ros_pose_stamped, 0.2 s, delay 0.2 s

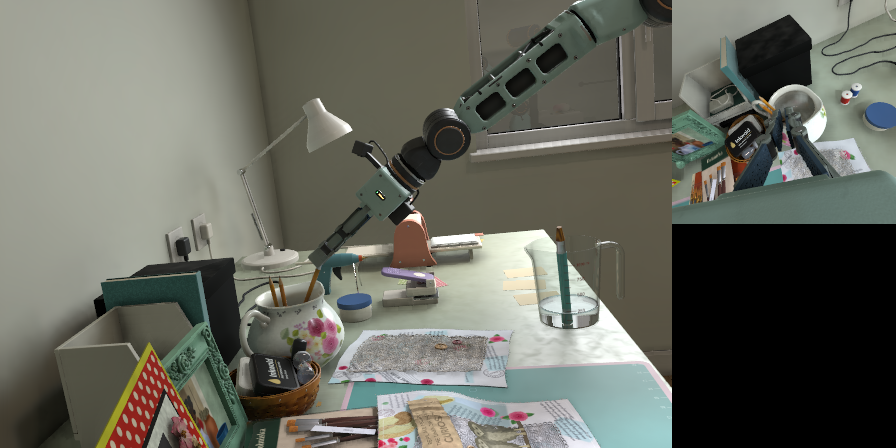R 778 -59 199, 78 -7 -62, -14 -99 -5, 7. Camera 583 930 450, 16 -97 -20, -98 -14 -13
pose: {position: {x: 0.7781, y: -0.0594, z: 0.1986}, orientation: {x: 0.898, y: -0.073, z: 0.434, w: 0.006}}
gripper: {position: 0.0066}

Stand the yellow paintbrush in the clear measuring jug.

pose: {position: {x: 0.7770, y: -0.0537, z: 0.2896}, orientation: {x: 0.890, y: -0.068, z: 0.451, w: 0.025}}
gripper: {position: 0.0000}
